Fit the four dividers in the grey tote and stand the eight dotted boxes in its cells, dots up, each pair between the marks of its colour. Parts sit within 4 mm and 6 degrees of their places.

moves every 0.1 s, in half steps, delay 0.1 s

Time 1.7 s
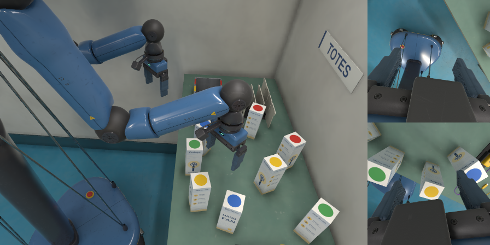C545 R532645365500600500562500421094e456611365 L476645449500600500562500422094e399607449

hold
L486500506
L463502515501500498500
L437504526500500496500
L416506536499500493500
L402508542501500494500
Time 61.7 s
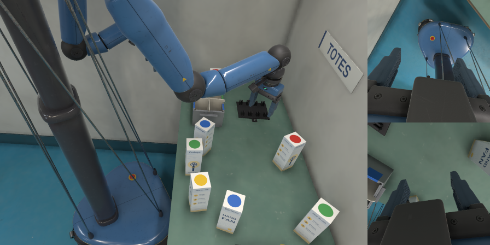C545 R581655429500600500568500426074e507606401 L467653506500600500544500410094e397614472

R576496404500528500500
R574498408500526500500
R565498421498522499500
R547496443498516499500
R527496469
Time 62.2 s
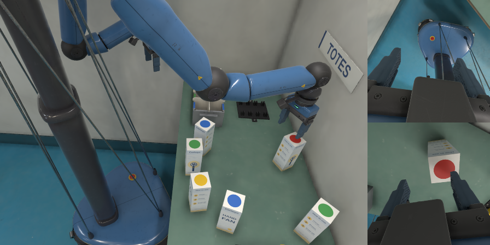C545 R602655403499600500546500411074e522597393 L467653506500600500544500410094e397614472

R511498488499502497500
hold
R499500502500500500500
hold
hold
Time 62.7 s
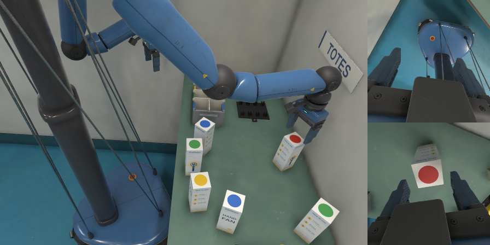C545 R605655399500600500542500409074e526595391 L467653506500600500544500410094e397614472

R500526500500502500494
R500550500
R499554502
R500546500
R500528500500500500494
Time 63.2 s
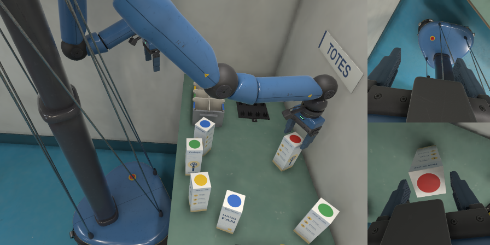C545 R605665399500600500542500409068e527594391 L467653506500600500544500410094e397614472

hold
R500498500501500498494
hold
R498500499500500500496
hold
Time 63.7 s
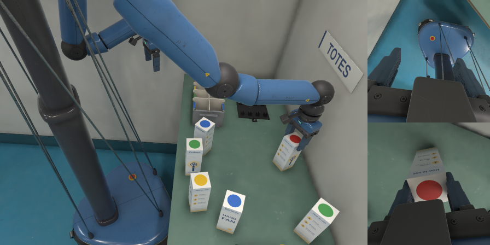C545 R605667399500600500542500409056e527594391 L467653506500600500544500410094e397614472

R498500499500500500495
R497496501
R498474504
R495448511500500500504
R475438535500502500500
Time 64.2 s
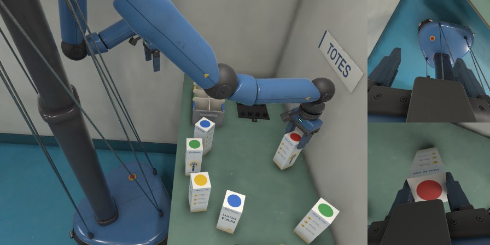C545 R605663399500600500542500409055e526594391 L467653506500600500544500410094e397614472

R456438560500506500500
R441446580500508500500
R433452591500510500500
R427456593502512496500
R425456590504514493500
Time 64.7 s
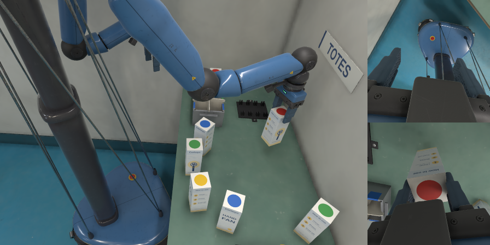C545 R591648419501600500535500406055e515602397 L467653506500600500544500410094e398614472

R419456584508514488500
R416456581511514483500
R413456577514514482500
R413456577517514484500
R415458578520514488500
